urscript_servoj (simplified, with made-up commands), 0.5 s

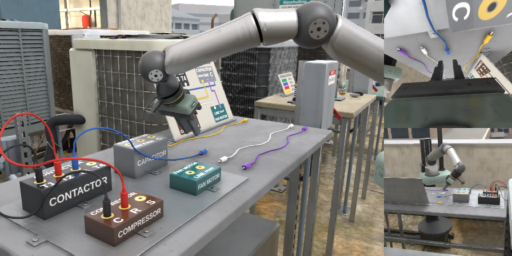R joints -8 58 -14 54 -17 92 -50, 644 -80 85, -38 -48 -79, 78 -62 0, 23. Torso joints 497. Base. Camera 641 851 328, 0 -97 -25, -100 0 1
servoj([-0.1461, 1.0131, -0.2437, 0.9487, -0.3047, 1.6099, -0.8755])
rq_move(201)
set_torso([0.497])
set_base([0.000, 0.000, 0.0000])

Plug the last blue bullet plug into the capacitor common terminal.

servoj([-0.1522, 0.9608, -0.2430, 1.1741, -0.3561, 1.3998, -0.8968])
set_base([0.000, 0.000, -0.0001])
